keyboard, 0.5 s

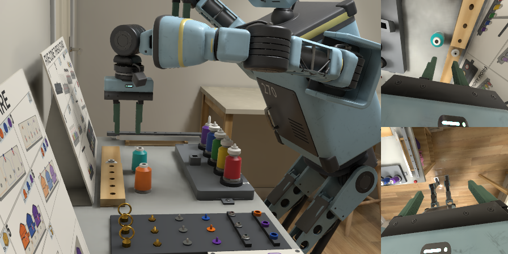R -30 47 1492, 0 100 0, -30 0 95, 110. L -131 286 1048, 1 100 1, -98 1 -18, 38. Base. Camera 383, 2 25 97, 100 -7 0

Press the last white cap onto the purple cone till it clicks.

L> a32 f14 s9
